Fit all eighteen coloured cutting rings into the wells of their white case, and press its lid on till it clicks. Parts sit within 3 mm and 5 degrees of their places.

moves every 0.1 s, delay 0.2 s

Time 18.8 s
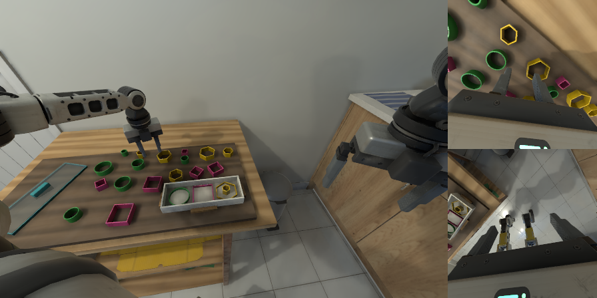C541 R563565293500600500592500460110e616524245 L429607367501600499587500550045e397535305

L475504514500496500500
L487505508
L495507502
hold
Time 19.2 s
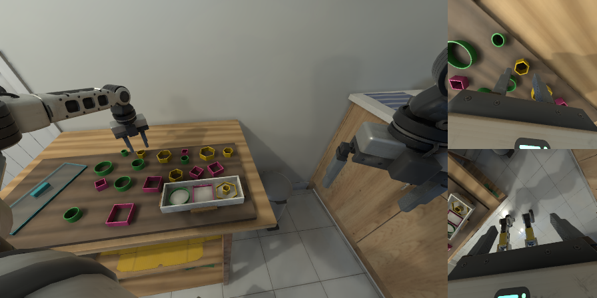C541 R563565293500600500592500460110e616524245 L415608374501600500583500556045e398536306

hold
hold
hold
L500505500
L501511500
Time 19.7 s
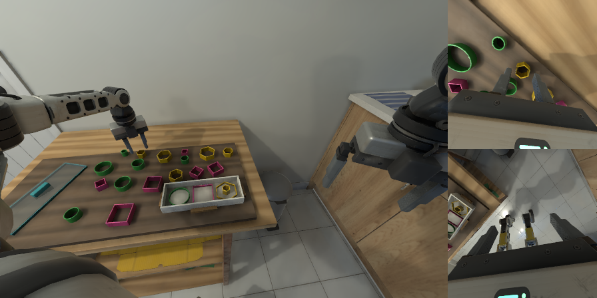C541 R563565293500600500592500460110e616524245 L415610375500600500583500556045e399537307

L501515500
L500515500
L500509500
hold
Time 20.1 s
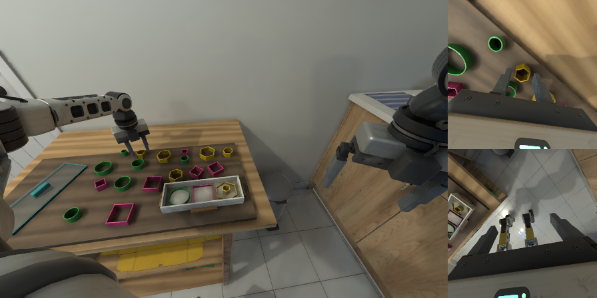C541 R563565293500600500592500460110e616524245 L415614375500600500583500556045e399538307

L500500500
L500500500500500500482
hold
hold
hold
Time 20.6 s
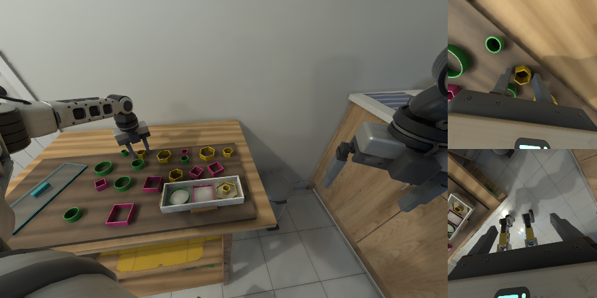C541 R563565293500600500592500460110e616524245 L415616375500600500583500556040e400539308

L500498500
L500487500500500500495e498491499
L502474499e495488497
L515469492500503500500
